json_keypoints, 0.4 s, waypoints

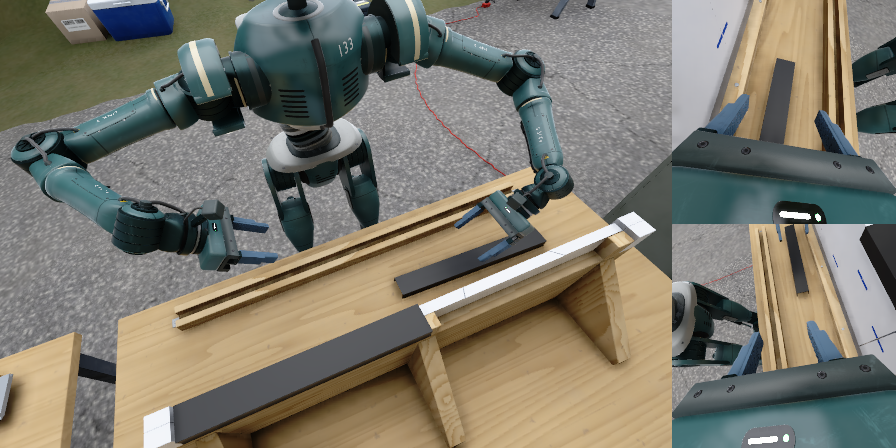R 363 -215 309, 0 74 -68, 100 0 0, 62. L 443 240 136, -2 -75 -66, -100 4 -1, 92. Base. Camera 716 -162 803, -56 14 -82, 36 93 -8
{"right": {"points": [362.4, -303.7, 390.6, 321.4, -215.1, 309.6, 403.7, -215.4, 309.4]}, "left": {"points": [445.4, 329.7, 215.9, 386.7, 242.2, 135.5, 499.1, 237.9, 136.9]}, "base": [0.0, 0.0, 0.000]}

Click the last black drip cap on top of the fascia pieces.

{"right": {"points": [357.9, -303.5, 390.2, 316.2, -214.9, 309.5, 398.4, -214.9, 309.0]}, "left": {"points": [445.6, 329.6, 216.2, 387.0, 242.1, 135.7, 499.4, 237.9, 137.0]}}
